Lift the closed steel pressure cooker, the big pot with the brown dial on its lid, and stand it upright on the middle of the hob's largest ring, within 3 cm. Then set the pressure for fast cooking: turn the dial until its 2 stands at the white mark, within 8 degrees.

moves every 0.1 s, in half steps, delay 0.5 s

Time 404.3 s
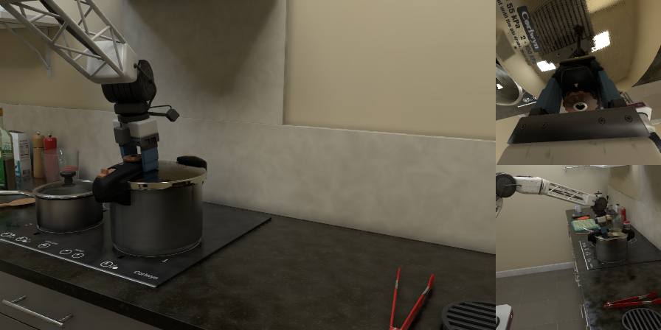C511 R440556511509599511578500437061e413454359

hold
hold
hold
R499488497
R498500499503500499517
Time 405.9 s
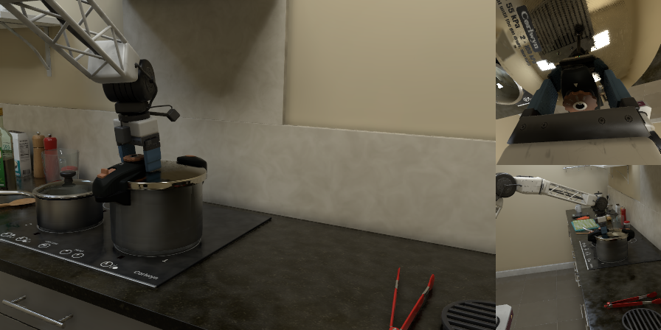C511 R440555511508599510578500437078e413454360

R496480499518476485500
R496488501520472486500
R496496501520470486500
R496496501519468488500
R496500501518470489500
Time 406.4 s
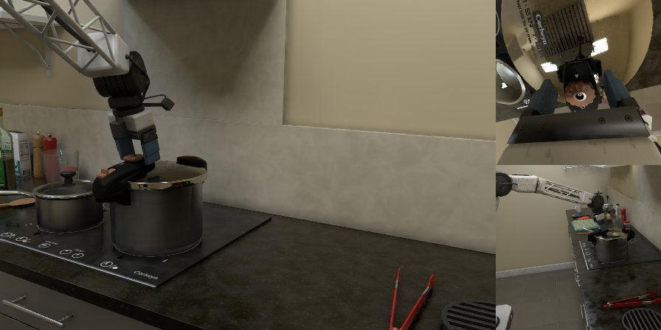C511 R440550510516596522581499442078e411451353

R496502499518474491500
R498502499513480494500
R498502499508488496500
R500502500505494498500
R500502500
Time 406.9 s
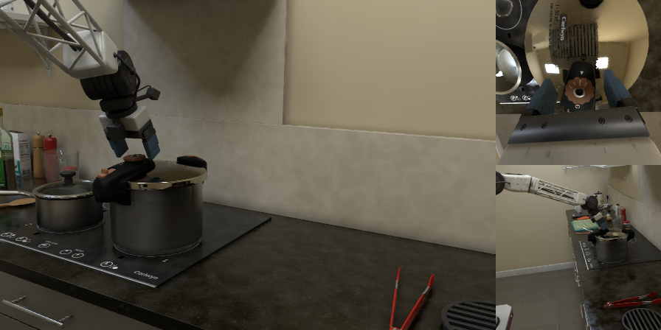C511 R439548510518588543594497466078e409448344

hold
hold
R500500500499500502460
R500500500499500502460
R500500500500500500460
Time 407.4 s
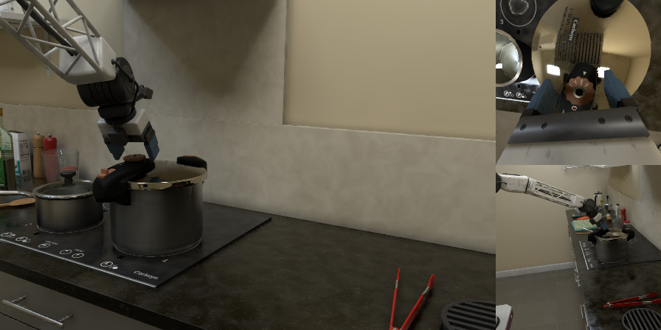C511 R438548510516584552597496476078e409448341

hold
hold
R500500500500500500460
R500500500500500500460
R502500501500500500490
R502500501500500500490
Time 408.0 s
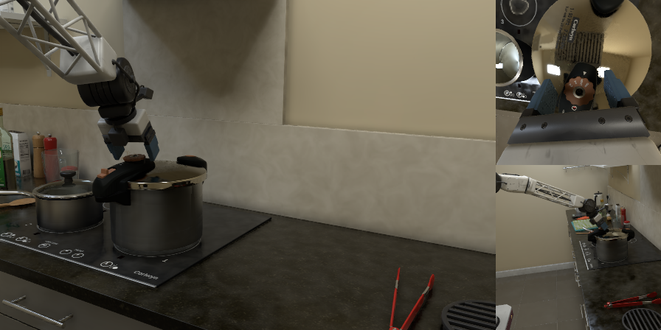C511 R438548510516584551597496476073e409448341

R502500501500502500490
hold
R500500500500500500500
hold
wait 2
R502500501500504500500
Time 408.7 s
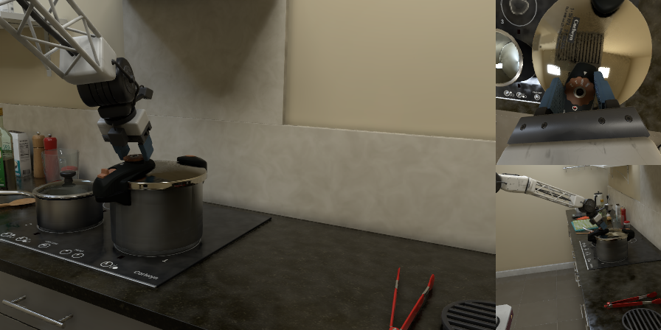C511 R438548510516584551597496475050e409448341

R502500501500508500500
R502500501502516501500
R503500499502524501500
R504500499501532503500
R504500499501534503500
R503500499501536503500
R503500499502536501500
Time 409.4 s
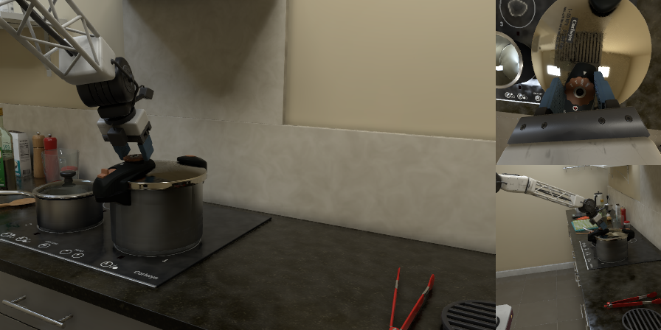C511 R438548510519584551595497470050e409448341

R503500499502536501500
R503500499501536503500
R503500499501536503500
R503500499502536501500
R503500499504536501500
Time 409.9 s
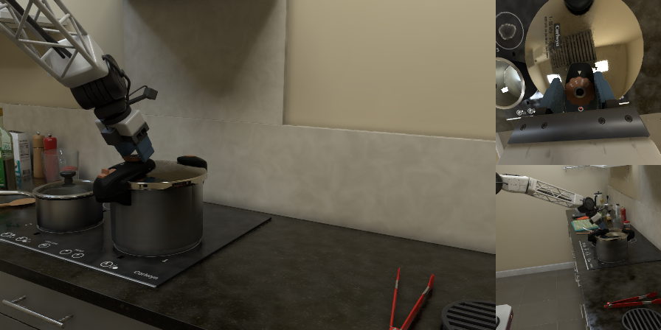C511 R439548510532584544582499443050e408449343

R501500498503536503500
R501500498501536503500
R501500498501534503500
R501500498501532503500
R501500498501530503500
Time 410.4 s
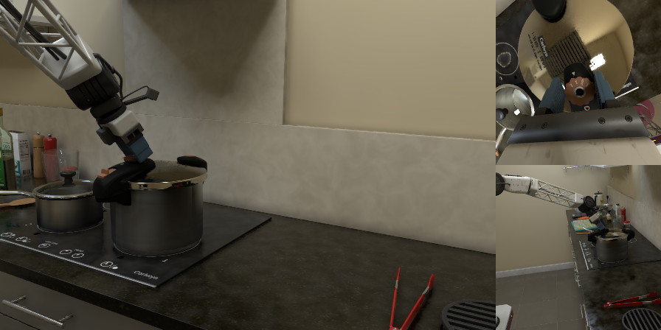C511 R440548509542584535562502421050e407450346

R500500500502520501500
R500500500500510500500
R500500500500504500500
hold
hold
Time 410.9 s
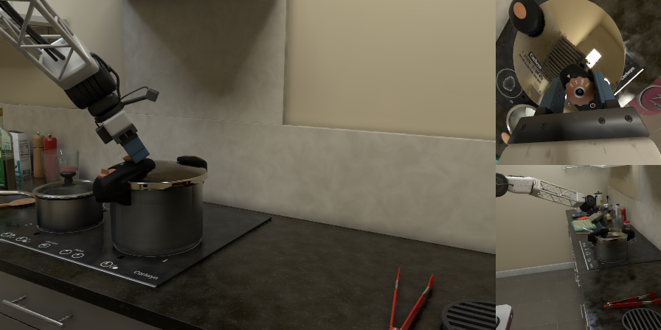C511 R441548508549585521532505405050e406453351

R499500502500500500524
hold
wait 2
R500500500
hold
R500500500500500500520
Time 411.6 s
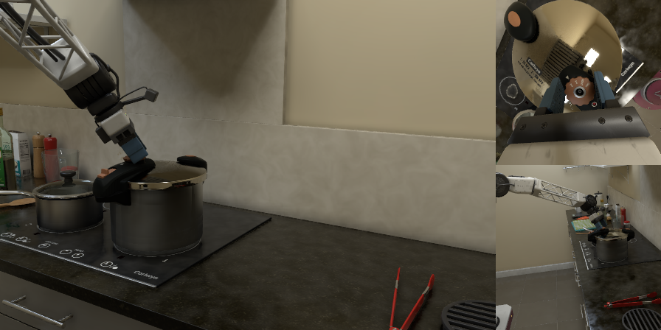C511 R441548508550584518527505404050e406453352

R500496500501500503500
R500490500501498504500
R496474499506496508500
R492460497509496516500
R486446491513494524500
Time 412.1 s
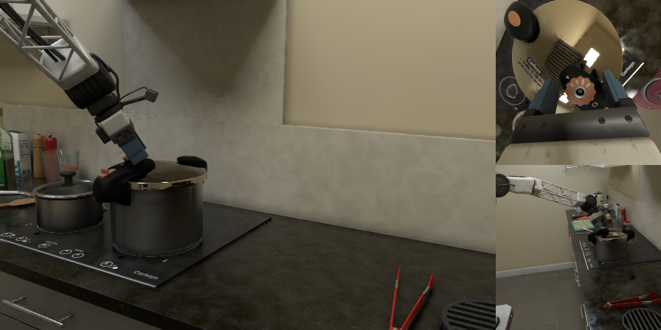C511 R441549508550585518527505404074e406453352

R479444486514494528500
R473436480517494531500
R470432477519492532500
R467432474517492529500
R467440474514494526500
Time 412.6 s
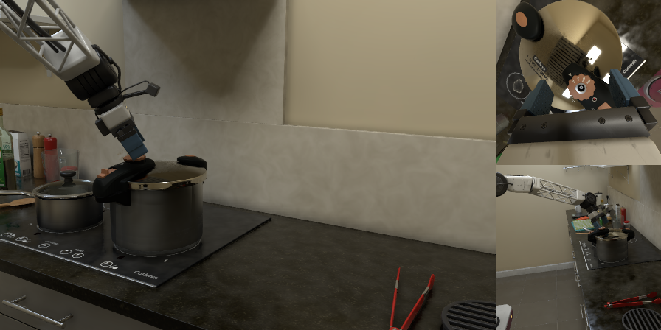C511 R440542508542588524529512405094e407450346

R476458479510494520500
R486478487506496513500
R493490495504498506500
hold
hold
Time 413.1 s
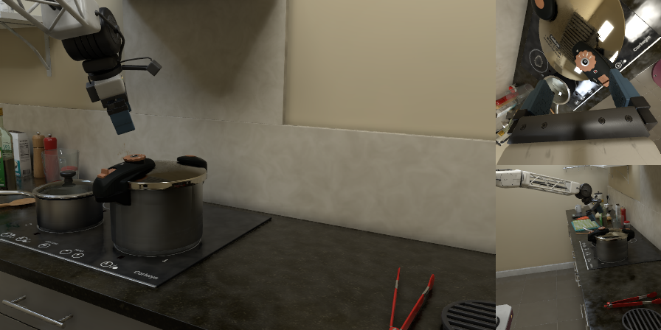C511 R432525502516591539529534410094e406444329

hold
hold
hold
hold
hold
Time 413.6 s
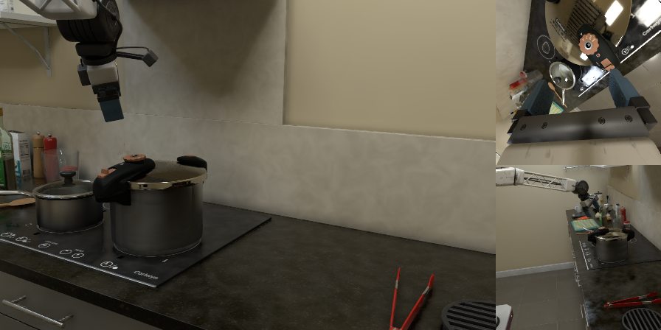C511 R429520499507590544528540413094e406443326

hold
hold
hold
hold
hold
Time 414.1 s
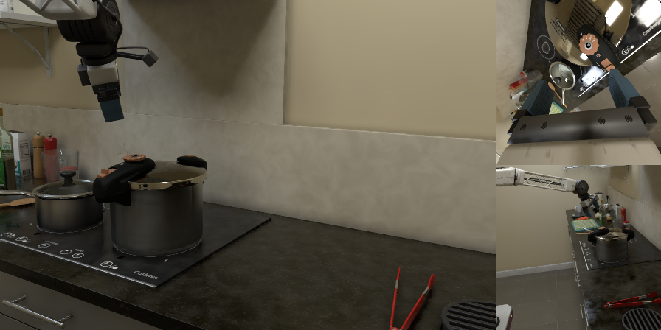C511 R429520500507590544528540413094e406443326

hold
hold
hold
hold
hold
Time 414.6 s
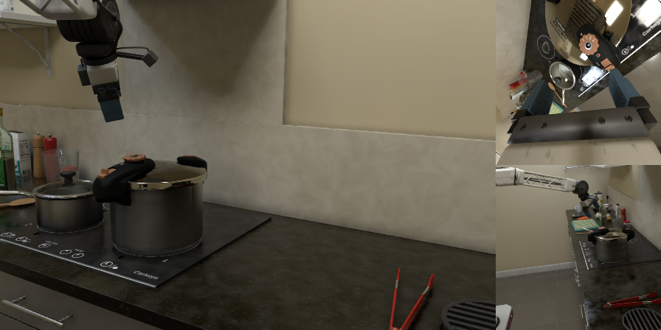C511 R429520500507590544528540413094e406443326

done
